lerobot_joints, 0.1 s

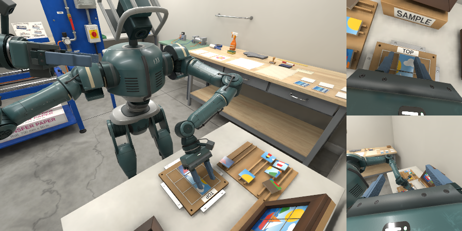R joints 51 70 0 114 -44 68 -33, 358 -227 488, 31 94 -16, 94 -27 23, 110. L joints 84 18 -106 99 -141 76 100, 535 35 47, 65 5 -76, 9 -100 0, 54. Torso joints 397. Base. Camera 786 -275 603, -69 44 -57, 53 84 1
{"right_j1.pos": 50.9, "right_j2.pos": 69.6, "right_j3.pos": 0.3, "right_j4.pos": 114.3, "right_j5.pos": -44.2, "right_j6.pos": 68.4, "right_j7.pos": -33.3, "right_grip.pos": 100, "left_j1.pos": 84.0, "left_j2.pos": 17.9, "left_j3.pos": -106.3, "left_j4.pos": 99.4, "left_j5.pos": -141.0, "left_j6.pos": 76.3, "left_j7.pos": 100.5, "left_grip.pos": 49, "t1.pos": 397.0, "forward.pos": 0.0, "left.pos": 0.0, "turn_left.pos": 0.0}

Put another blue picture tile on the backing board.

{"right_j1.pos": 51.0, "right_j2.pos": 69.6, "right_j3.pos": 0.3, "right_j4.pos": 114.3, "right_j5.pos": -44.2, "right_j6.pos": 68.4, "right_j7.pos": -33.3, "right_grip.pos": 100, "left_j1.pos": 86.0, "left_j2.pos": 24.7, "left_j3.pos": -105.9, "left_j4.pos": 103.0, "left_j5.pos": -141.1, "left_j6.pos": 74.8, "left_j7.pos": 97.9, "left_grip.pos": 47, "t1.pos": 397.0, "forward.pos": -0.2, "left.pos": 0.0, "turn_left.pos": 0.0}
